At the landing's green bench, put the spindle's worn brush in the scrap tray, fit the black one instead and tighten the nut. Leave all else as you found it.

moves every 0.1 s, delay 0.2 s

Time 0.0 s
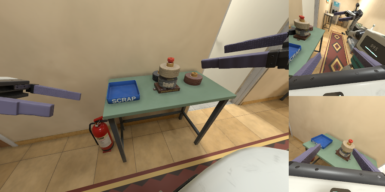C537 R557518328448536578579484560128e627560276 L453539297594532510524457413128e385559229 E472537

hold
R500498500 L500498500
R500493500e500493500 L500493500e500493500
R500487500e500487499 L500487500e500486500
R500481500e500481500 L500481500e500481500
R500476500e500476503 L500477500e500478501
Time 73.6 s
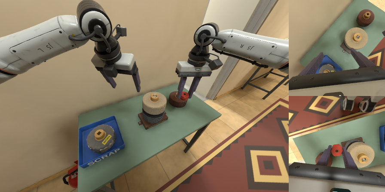C541 R547576342500600500400500491042e601521296 L476563339508593536598500479109e404523283 E493541

R449500514501490500500 L451495485499490500507
R456504513501493500500 L451494485499490501500
R466508510501495501500 L453494485499491501504
R480509506501497501500 L460495487500492500500
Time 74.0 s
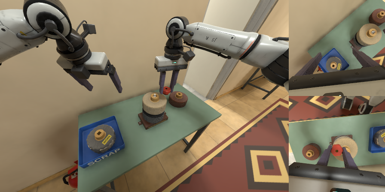C541 R525575348501600499403500475042e581520304 L454561332503593537600500493123e389524272 E493541

R491507503 L469497490500493500500
R497504501 L480498494499496501500
L489499497499498501500
hold
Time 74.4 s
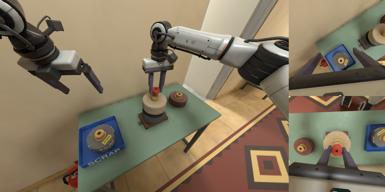C541 R517578350500600500404500472042e576521305 L438559327499593537600500504127e381525264 E493541

hold
hold
R500504500
R500507500499500500500 L500500500
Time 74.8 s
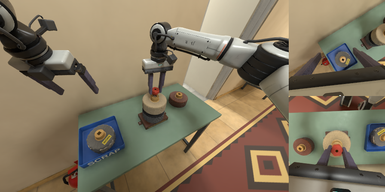C541 R517578350500600500404500472042e576521305 L436559327498593536600500505127e381525263 E493541

R501508500
R500506500500501500500
R500503500500508500500
R500502500500516500500
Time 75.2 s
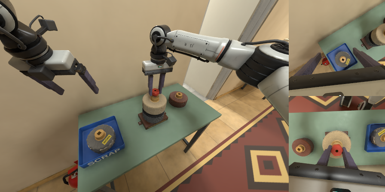C541 R517581350500600499404500472043e576523306 L436559327498593536600501505127e381525263 E493541

R500502500500525500500
R500502500500535500500
R500502500500545500500e501495499
R500502500500552500500
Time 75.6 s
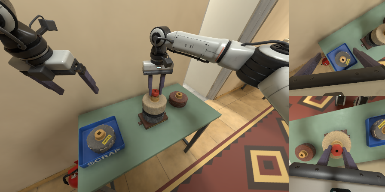C541 R517581350500600500400500494042e576522306 L436559327498593536600501505127e381525263 E493541

R500502500500555500500
R500502500500555500500
R500502500500556500500
R500502500500556500500
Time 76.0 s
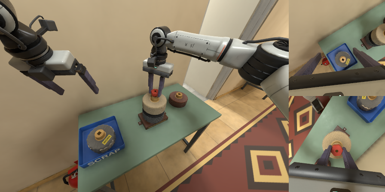C541 R517581350499600500430500571042e577520305 L436559327498593536600500505127e381525263 E493541

R500502500500556500500
R500502500499556500500
R500502500499556500500e499494499
R500502500500555500500
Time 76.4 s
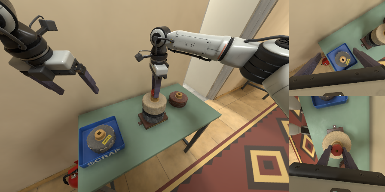C541 R517581350499600500506500600042e577519305 L436559327498593536600500505127e381525263 E493541

R500502500499555500500
R500502500499556500500
R500502500500556500500
R500502500500556500500
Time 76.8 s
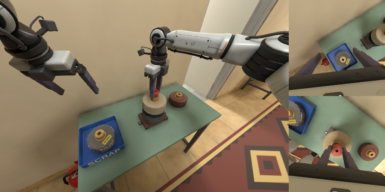C541 R517582351500600501578500562042e576517305 L436559327498593536600501505127e381525263 E493541

R500502500500556500500
R500502500500556500500
R500502500500555500500e499493498
R500502500500555500500
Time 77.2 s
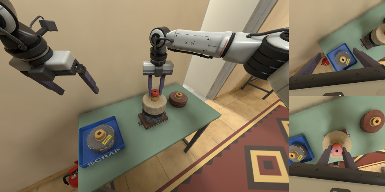C541 R517582350500600501598500482042e576515304 L436559327498593536600500505127e381525263 E493541

R500502500500556500500
R500502500500556500500
R500502500500556500500
R500502500500552500500
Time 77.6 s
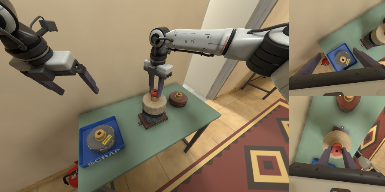C541 R517582350501600500552500415042e575513304 L436559327498593536600500505127e381525263 E493541

R500502500500532500500
R500502500500511500500
hold
hold
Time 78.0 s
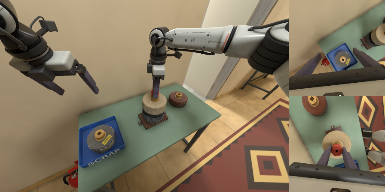C541 R517582350501600500495500400042e575511303 L436559327498593536600500505127e381525263 E493541

R500500500
hold
hold
hold
R500500500500500500512
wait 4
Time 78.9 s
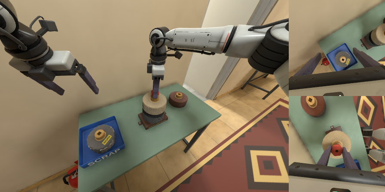C541 R517582350501600500495500400044e575511303 L436559327498593536600500505127e381525263 E493541

hold
R500501500500491500500
R500501500500469500500
R500502500500451500500
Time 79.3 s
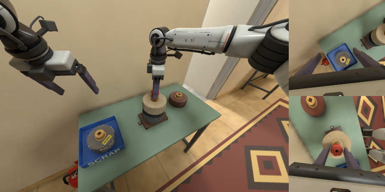C541 R517582350501600500500500400054e575512303 L436559327498593536600500505127e381525263 E493541

R500501500500444500500
R500500500500443500500
R500500500500443500500
R500500500500443501500
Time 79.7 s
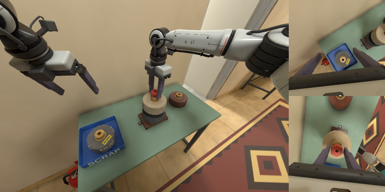C541 R517582350501600500572500431054e576515304 L436559327498593536600500505127e381525263 E493541

R500500500500443501500
R500500500500443500500
R500500501500442500500
R499500500500442500500e500502500
